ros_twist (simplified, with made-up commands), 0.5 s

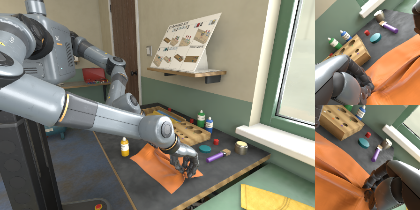R 541 -348 31, 0 1 -100, 93 36 0, 0, tips 17 52 117, 25 63 124, 6 65 123, -14 61 121. L 475 -185 47, 0 1 -100, -93 -36 0, 0, tips 17 -52 117, 24 -56 124, 6 -53 123, -13 -50 121. Camera 375 -814 417, 18 94 -29, 98 -19 -1

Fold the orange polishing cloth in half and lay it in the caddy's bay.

right_twist: {linear: {x: 0.009, y: 0.015, z: 0.069}, angular: {x: 0.00, y: 0.00, z: 0.00}}
right_gripper: {position: 0.000}
right_thumb: {thumb_x: 0.000, thumb_y: 0.000, thumb_z: 0.000}
right_index: {index_x: 0.000, index_y: 0.000, index_z: 0.000}
right_middle: {middle_x: 0.000, middle_y: 0.000, middle_z: 0.000}
right_ring: {ring_x: 0.000, ring_y: 0.000, ring_z: 0.000}
left_twist: {linear: {x: 0.016, y: 0.017, z: 0.070}, angular: {x: 0.00, y: 0.00, z: 0.00}}
left_gripper: {position: 0.000}
left_thumb: {thumb_x: 0.000, thumb_y: 0.000, thumb_z: 0.000}
left_index: {index_x: 0.000, index_y: 0.000, index_z: 0.000}
left_middle: {middle_x: 0.000, middle_y: 0.000, middle_z: 0.000}
left_ring: {ring_x: 0.000, ring_y: 0.000, ring_z: 0.000}
